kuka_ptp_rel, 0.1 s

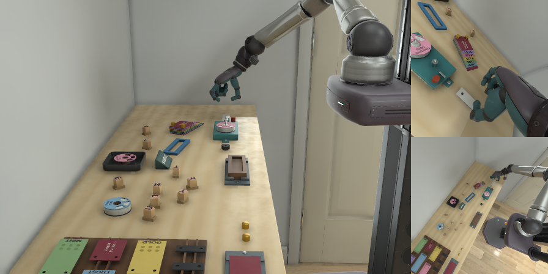R joints 90 68 43 76 -5 35 -76, 403 -470 70, 0 0 -100, 100 10 0, 24, tips 17 19 106, 16 74 107, 6 43 75, -10 40 66, -21 39 59. Torso joints 731. Base. Camera 580 1262 516, -5 -95 -32, -100 6 -1

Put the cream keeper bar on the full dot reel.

PTP_REL {A1 -0.14, A2 0.47, A3 -0.68, A4 0.78, A5 0.43, A6 -2.80, A7 1.24}
GRIP(24.8)
